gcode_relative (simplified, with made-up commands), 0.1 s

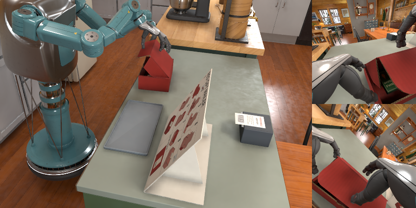R 595 0 184, 0 0 -100, 100 0 0, 74, tips 15 2 125, 21 91 125, 4 92 125. L 614 132 110, 1 -56 -83, -100 -6 3, 81, tips 15 2 124, 21 -95 126, 4 -94 125. Base. Camera 788 -1330 739, -10 82 -56, 99 14 4

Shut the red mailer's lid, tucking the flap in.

T1 G91 G1 X0.0 Y0.0 Z0.0 A0.0 B0.0 C0.0 S75.1
T2 G91 G1 X0.1 Y-1.3 Z-1.9
